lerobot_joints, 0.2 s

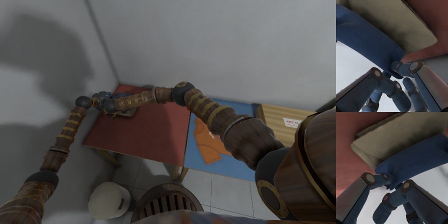R joints -2 67 -102 67 28 -77 91, 818 120 95, 66 -20 -73, 75 3 67, 4, tips 0 -8 178, -26 0 113, 3 15 180, -141 0 160. L joints 51 39 -72 82 43 -50 -15, 878 246 95, 64 -31 -71, -58 41 -70, 5, tips 0 10 179, -26 0 113, -1 -14 179, -50 0 179. Torso joints 375. Base. Camera 109 -14 890, 57 -14 -81, -24 -97 0
{"right_j1.pos": -2.0, "right_j2.pos": 67.4, "right_j3.pos": -102.5, "right_j4.pos": 67.2, "right_j5.pos": 27.8, "right_j6.pos": -77.1, "right_j7.pos": 90.7, "right_grip.pos": 2, "right_thumb_x.pos": 0.0, "right_thumb_y.pos": -8.4, "right_thumb_z.pos": 177.8, "right_index_x.pos": -25.9, "right_index_y.pos": 0.0, "right_index_z.pos": 113.2, "right_middle_x.pos": 3.5, "right_middle_y.pos": 15.4, "right_middle_z.pos": 179.8, "right_ring_x.pos": -140.5, "right_ring_y.pos": 0.0, "right_ring_z.pos": 160.3, "left_j1.pos": 51.2, "left_j2.pos": 39.3, "left_j3.pos": -71.7, "left_j4.pos": 82.0, "left_j5.pos": 42.6, "left_j6.pos": -50.3, "left_j7.pos": -14.6, "left_grip.pos": 3, "left_thumb_x.pos": 0.0, "left_thumb_y.pos": 10.2, "left_thumb_z.pos": 178.7, "left_index_x.pos": -25.7, "left_index_y.pos": 0.0, "left_index_z.pos": 113.4, "left_middle_x.pos": -0.7, "left_middle_y.pos": -14.3, "left_middle_z.pos": 179.3, "left_ring_x.pos": -49.5, "left_ring_y.pos": -0.1, "left_ring_z.pos": 178.6, "t1.pos": 375.4, "forward.pos": 0.0, "left.pos": 0.0, "turn_left.pos": 0.0}

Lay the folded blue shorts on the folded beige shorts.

{"right_j1.pos": -2.5, "right_j2.pos": 66.5, "right_j3.pos": -103.0, "right_j4.pos": 67.3, "right_j5.pos": 26.2, "right_j6.pos": -77.6, "right_j7.pos": 92.1, "right_grip.pos": 0, "right_thumb_x.pos": 0.0, "right_thumb_y.pos": -1.4, "right_thumb_z.pos": 173.0, "right_index_x.pos": -25.3, "right_index_y.pos": 0.0, "right_index_z.pos": 113.5, "right_middle_x.pos": -0.2, "right_middle_y.pos": 1.5, "right_middle_z.pos": 172.3, "right_ring_x.pos": -140.0, "right_ring_y.pos": 0.0, "right_ring_z.pos": 160.4, "left_j1.pos": 53.2, "left_j2.pos": 37.5, "left_j3.pos": -72.4, "left_j4.pos": 82.8, "left_j5.pos": 42.2, "left_j6.pos": -48.7, "left_j7.pos": -16.3, "left_grip.pos": 0, "left_thumb_x.pos": 0.0, "left_thumb_y.pos": 1.7, "left_thumb_z.pos": 173.4, "left_index_x.pos": -25.8, "left_index_y.pos": 0.0, "left_index_z.pos": 114.3, "left_middle_x.pos": 0.5, "left_middle_y.pos": -1.4, "left_middle_z.pos": 172.6, "left_ring_x.pos": -49.1, "left_ring_y.pos": 0.3, "left_ring_z.pos": 178.5, "t1.pos": 375.4, "forward.pos": 0.1, "left.pos": 0.0, "turn_left.pos": 0.0}
